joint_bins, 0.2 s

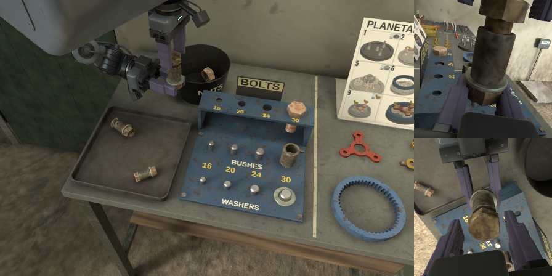R joints 78 -11 -112 99 -72 -15 94, 254 97 285, 0 0 -100, 96 28 0, 52. L joints 19 44 -102 77 36 48 41, 256 96 188, 26 -97 -1, -97 -26 0, 35. Torso joints 747. Base. Camera -185 -409 804, 46 42 -78, 67 -74 1

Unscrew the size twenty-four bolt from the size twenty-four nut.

129 127 128 129 128 129 211 141 128 129 128 130 128 127 128 69 127 128 128 128
